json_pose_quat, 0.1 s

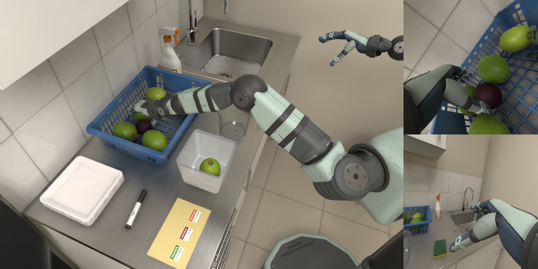R 466 -30 328, 35 70 -63, 92 -14 36, 81, tips 13 -10 103, 18 89 104, 3 90 105, -11 90 102. L 631 580 95, 25 16 -96, -79 -53 -30, 73, tips 13 3 104, 18 -82 105, 3 -82 105, -10 -82 102. Camera -156 652 842, 62 -24 -74, -37 -93 -1
{"right": {"position": [0.466, -0.030, 0.328], "rotation": [0.132, -0.631, -0.644, -0.412], "gripper": 0.081, "thumb": [0.013, -0.010, 0.103], "index": [0.018, 0.089, 0.104], "middle": [0.003, 0.090, 0.105], "ring": [-0.011, 0.090, 0.102]}, "left": {"position": [0.631, 0.580, 0.095], "rotation": [0.130, -0.871, 0.467, -0.075], "gripper": 0.073, "thumb": [0.013, 0.003, 0.104], "index": [0.018, -0.082, 0.105], "middle": [0.003, -0.082, 0.105], "ring": [-0.010, -0.082, 0.102]}}

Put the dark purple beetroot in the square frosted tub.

{"right": {"rotation": [0.132, -0.631, -0.644, -0.413]}, "left": {"position": [0.633, 0.582, 0.071], "thumb": [0.013, 0.004, 0.104], "middle": [0.003, -0.083, 0.105]}}
